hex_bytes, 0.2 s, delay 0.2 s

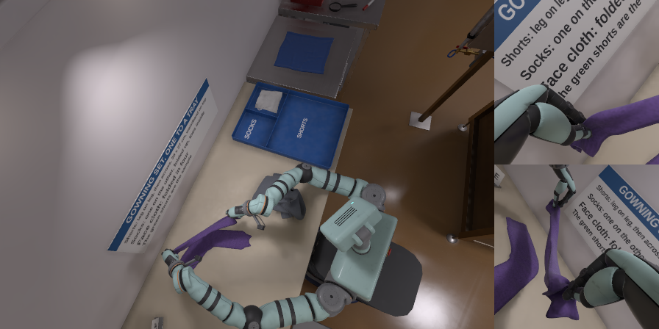R -161 1041 192, -26 97 0, -97 -26 0, 0, tips 9 39 103, 16 30 100, 3 46 107. L -418 1040 38, -24 96 17, 79 29 -54, 0, tips 13 -31 105, 18 -43 106, 3 -41 105. Base. Camera 1213, -9 92 39, 100 10 0

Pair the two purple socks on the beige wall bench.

7A88AC84A8017EB82DFFF80080080080080080080080080082E70586D86281383CFFF800800800800800800800800800800800800
